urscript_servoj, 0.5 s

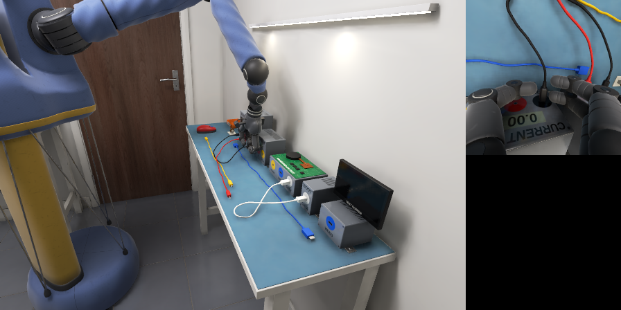R joints 115 32 121 101 60 12 88, 465 -780 40, 20 23 -95, 58 76 31, 21, tips 0 -22 158, 15 21 160, -15 21 160. Torso joints 721. Base. Camera -471 -1287 491, 77 48 -42, 53 -85 0
servoj([2.0102, 0.5655, 2.1152, 1.7699, 1.0544, 0.2142, 1.5391])
rq_move(220)
set_thumb([0.000, -0.022, 0.158])
set_index([0.015, 0.021, 0.160])
set_middle([-0.015, 0.021, 0.160])
set_torso([0.721])
set_base([0.000, 0.000, 0.0000])

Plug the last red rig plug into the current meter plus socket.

servoj([2.0294, 0.5603, 2.0910, 1.7888, 1.0630, 0.2216, 1.5353])
rq_move(222)
set_index([0.015, 0.020, 0.160])
set_base([0.000, 0.000, 0.0002])
